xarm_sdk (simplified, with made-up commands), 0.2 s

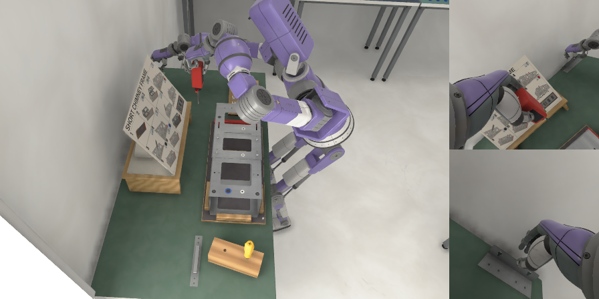R 622 -526 90, 27 -7 -96, 94 -20 28, 18, tips 15 30 125, 24 63 125, 6 63 125, -10 40 66. L 467 -82 400, 2 0 -100, -90 43 -2, 36, tips 16 -21 124, 23 -71 125, 7 -71 125, -10 -43 55. Base. Camera 607 945 1211, -16 -60 -78, -98 22 3
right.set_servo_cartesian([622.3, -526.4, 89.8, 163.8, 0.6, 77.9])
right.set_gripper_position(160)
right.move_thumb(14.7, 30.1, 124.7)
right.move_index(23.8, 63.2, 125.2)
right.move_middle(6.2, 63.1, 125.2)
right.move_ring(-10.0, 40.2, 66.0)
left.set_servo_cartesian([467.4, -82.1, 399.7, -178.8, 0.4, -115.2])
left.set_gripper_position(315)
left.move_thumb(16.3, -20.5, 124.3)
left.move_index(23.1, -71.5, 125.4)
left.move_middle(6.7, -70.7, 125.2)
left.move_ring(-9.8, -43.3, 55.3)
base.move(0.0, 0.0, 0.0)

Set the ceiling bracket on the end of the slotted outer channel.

right.set_servo_cartesian([630.7, -541.6, 75.9, 162.8, 0.1, 75.7])
right.set_gripper_position(164)
right.move_thumb(14.6, 30.0, 124.8)
right.move_index(24.2, 63.8, 125.5)
right.move_middle(6.2, 63.5, 125.2)
right.move_ring(-10.0, 40.2, 65.9)
left.set_servo_cartesian([467.2, -82.1, 400.8, -178.8, 0.4, -115.2])
left.set_gripper_position(178)
left.move_thumb(19.6, -62.5, 107.4)
left.move_index(21.7, -50.4, 119.2)
left.move_middle(5.7, -51.8, 117.8)
left.move_ring(-9.8, -42.8, 55.7)
base.move(-0.1, 0.1, 0.0)
